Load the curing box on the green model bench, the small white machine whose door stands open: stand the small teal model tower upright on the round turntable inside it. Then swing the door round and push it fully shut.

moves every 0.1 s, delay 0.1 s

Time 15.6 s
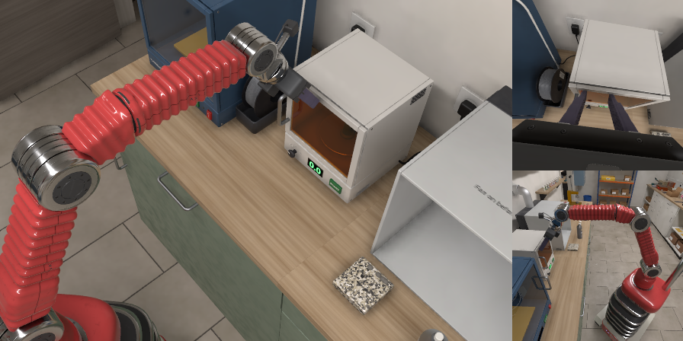C554 R527740477544582536564500423052

R494495495500500499540
R487491488500500499540
R477485480500500500540
R471483475500500500540
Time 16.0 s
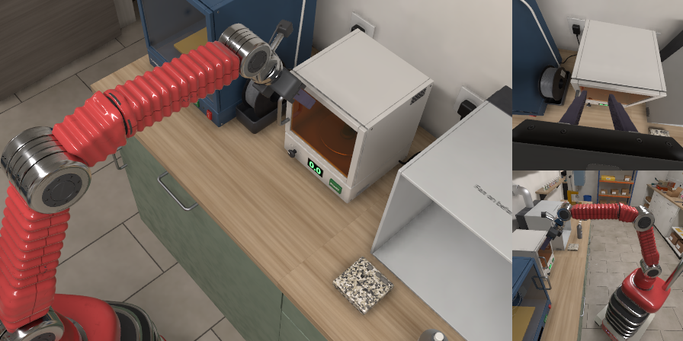C554 R524738474544582537564500423052

R470481475500500500540
R473484478500500501540
R481489484500500501540
R488493490500500501540
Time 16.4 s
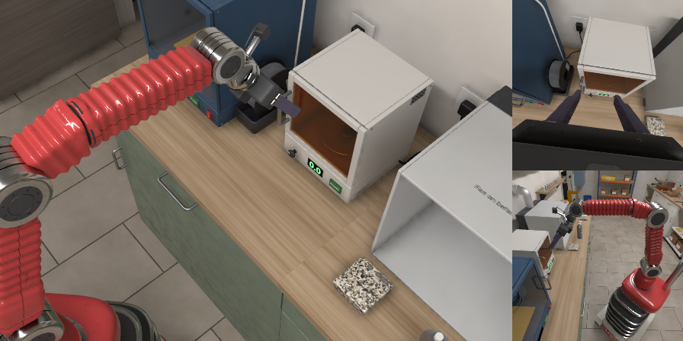C554 R512731464544582537564500423089

R495497496499500500539
R499498498
hold
hold
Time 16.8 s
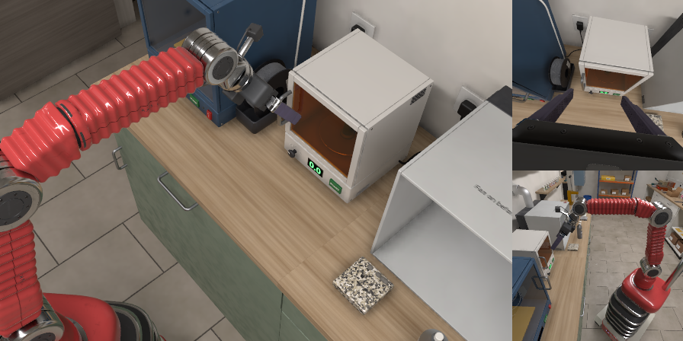C554 R510730463545582537564500423125

hold
hold
hold
hold
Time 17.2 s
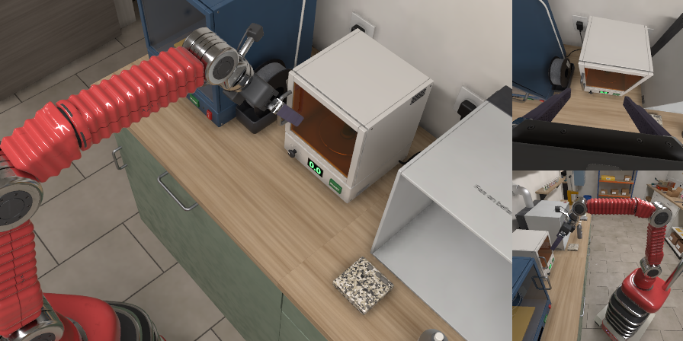C554 R510730463544582536564500423128

hold
hold
hold
hold
